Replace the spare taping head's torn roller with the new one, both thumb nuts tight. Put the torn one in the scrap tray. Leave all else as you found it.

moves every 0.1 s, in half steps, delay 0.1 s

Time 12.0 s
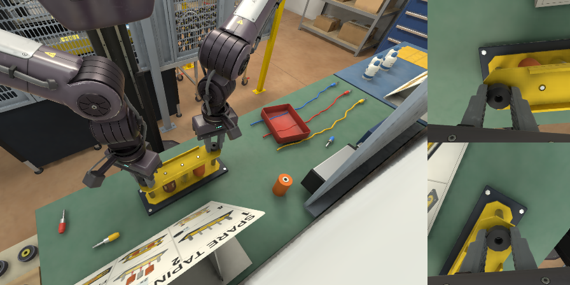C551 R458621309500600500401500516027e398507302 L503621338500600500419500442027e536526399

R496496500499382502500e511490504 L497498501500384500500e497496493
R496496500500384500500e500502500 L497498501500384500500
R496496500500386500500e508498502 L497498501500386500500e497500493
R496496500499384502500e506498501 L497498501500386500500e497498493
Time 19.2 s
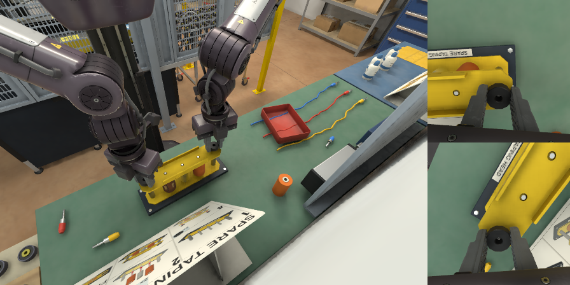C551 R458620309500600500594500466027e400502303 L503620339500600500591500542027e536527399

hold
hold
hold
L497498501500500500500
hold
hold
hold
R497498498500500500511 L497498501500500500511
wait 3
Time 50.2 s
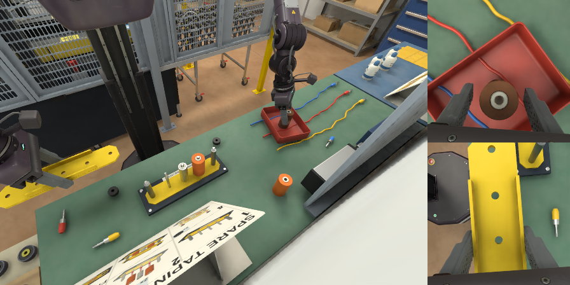C551 R415607307529594519555500417056e330512316 L574633388533593485458500409062e545518456

L498412496
L491414472502504501500
L483430439502510501500
L477462410502516501500
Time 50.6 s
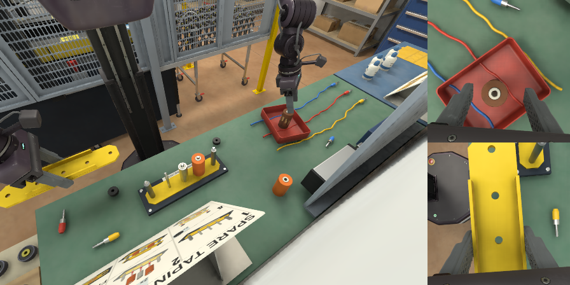C551 R415607307529594519555500417056e330512316 L573615383533593484456500410062e544514459

L472492395502520501500
L470504389500520500500e521496398
L469504391500520500500
L468502393500520500500
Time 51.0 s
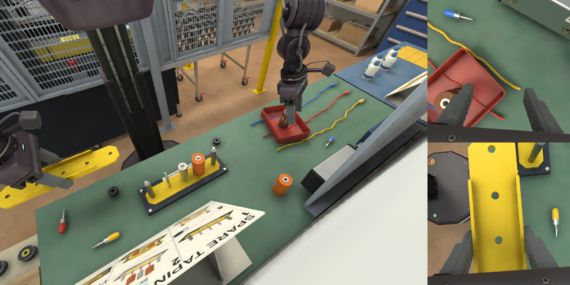C551 R415607306529594519555500417056e331512316 L567613360530593480443501418062e548514438

L468502393499520502500
L469502391497520501500
L469504391498520499500
L471504399498518499500
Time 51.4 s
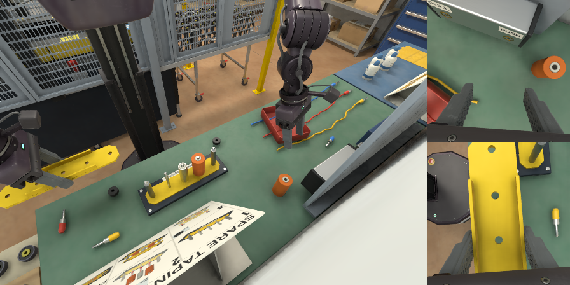C551 R415607307529594519555500417056e330512317 L560614336526594476431500427062e545516417

L476500411498516499500
L480500435498512499500
L488500458498508499500
L494498483
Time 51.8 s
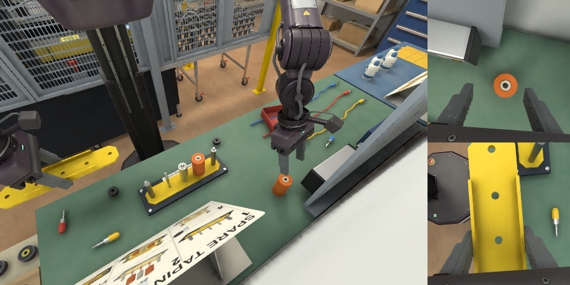C551 R415607306529594519555500417056e330512317 L556615319524593473424500435062e541518406

L499498497498502499500
hold
L500498504500500500500
L501498503
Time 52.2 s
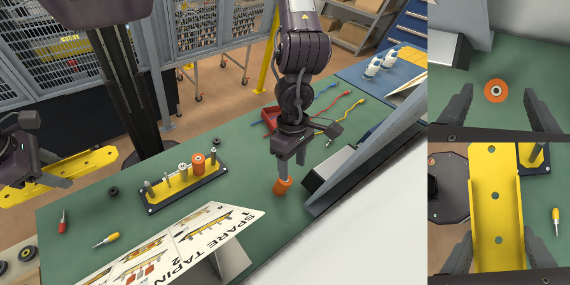C551 R415607307529594519555500417056e330512317 L555615316523593472423500436062e540518404

hold
L501502503
L501514503500496500500
L501530503500492500500
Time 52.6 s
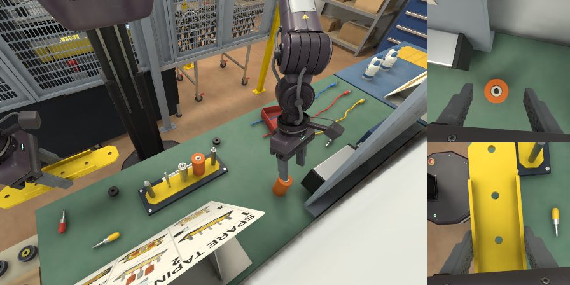C551 R415607306529594519555500417056e330512317 L555615316523593472423500436062e540518404

L501548503500488500500
L503558502500488500500
L501560503
L501556503498498499500e481528477
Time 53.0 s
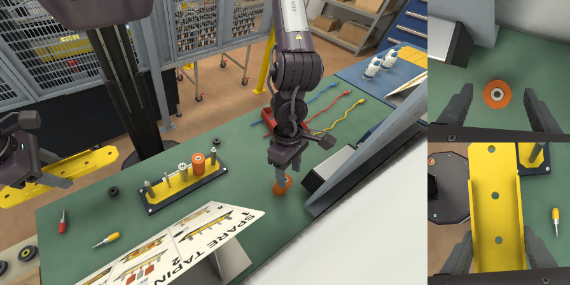C551 R415607306529594519555500417056e330512317 L556627316525593474428500430062e537526399

L498544503
L499530502
L500516504
L500504504
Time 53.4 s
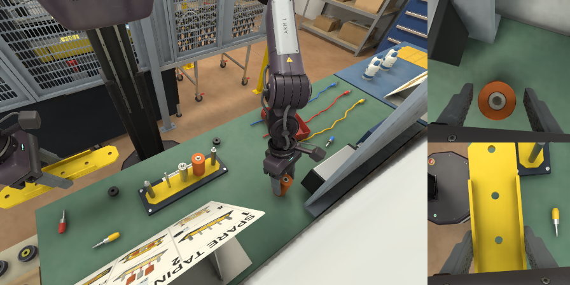C551 R415607306529594519555500417056e330512317 L555636316526593474429500430062e535529397

hold
L501498503500500500463
hold
hold
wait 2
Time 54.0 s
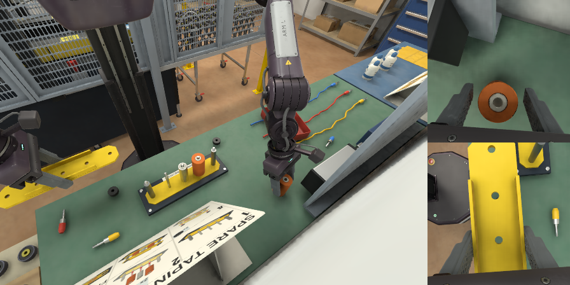C551 R415607306529594519555500417056e330512317 L555636316526593474429500430060e534530397

hold
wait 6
L500498504
L501498505
hold
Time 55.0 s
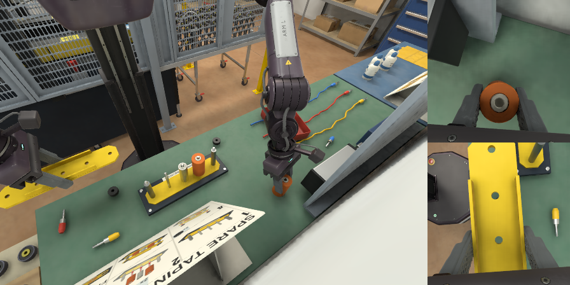C551 R415607306529594519555500417056e330512317 L555636316526593474429500430039e534529397

hold
hold
L500476504
L500452504
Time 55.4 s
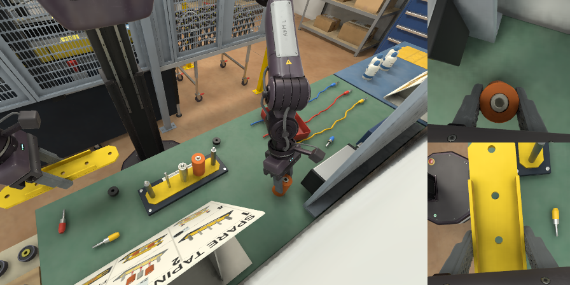C551 R415607306529594519555500417056e330512317 L556634316526593474429500430039e535528398

L499420502
L492402502
L467398501502510501500
L436410502503522502500
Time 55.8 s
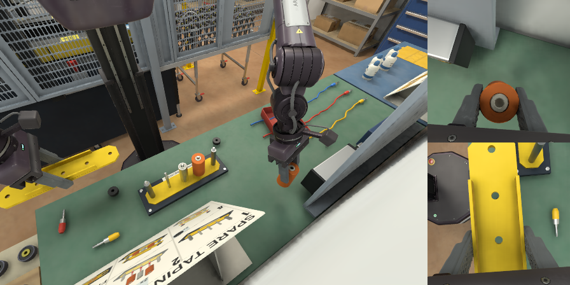C551 R415607306529594519555500417056e330512317 L554618316526593474428500431039e539521401

L407440500505532503500
L384470499505540503500
L374486500505546503500e491488480
L376490501503546502500e491486476
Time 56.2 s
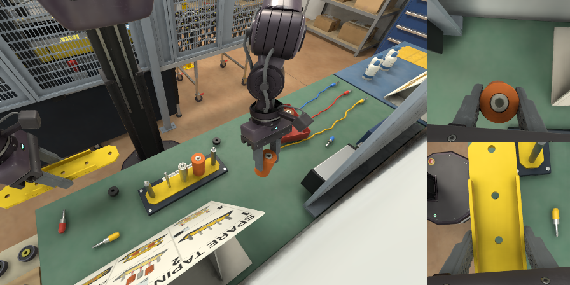C551 R415607306529594519555500417056e330512317 L529607316515594471410501456039e540513402

L376492501501544503500
L376492501501544503500
L376490501499544502500
L376488501497544501500
